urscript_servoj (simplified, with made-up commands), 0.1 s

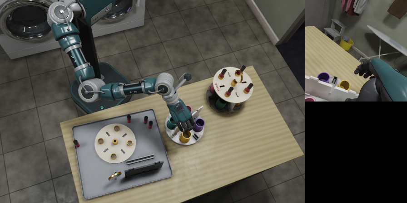R joints 62 21 -46 80 26 -81 55, 723 -84 1021, 14 15 -98, 96 -27 10, 65, tips 15 8 124, 21 86 125, 4 90 125, -13 90 121, -28 88 109. Torso joints 720. Base. Camera 853 -566 2175, -23 35 -91, 75 66 7
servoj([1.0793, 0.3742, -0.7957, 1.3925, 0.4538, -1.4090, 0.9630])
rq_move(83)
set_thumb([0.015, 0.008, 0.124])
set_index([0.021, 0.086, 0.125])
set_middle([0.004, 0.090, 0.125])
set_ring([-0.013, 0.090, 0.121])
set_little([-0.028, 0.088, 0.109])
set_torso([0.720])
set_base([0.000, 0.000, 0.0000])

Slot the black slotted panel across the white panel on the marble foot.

servoj([1.0007, 0.4881, -0.6996, 1.4543, 0.5152, -1.3417, 0.9635])
rq_move(144)
set_thumb([0.015, 0.023, 0.124])
set_index([0.021, 0.074, 0.125])
set_middle([0.004, 0.078, 0.125])
set_ring([-0.013, 0.078, 0.121])
set_little([-0.028, 0.076, 0.109])
set_base([0.000, 0.000, -0.0001])
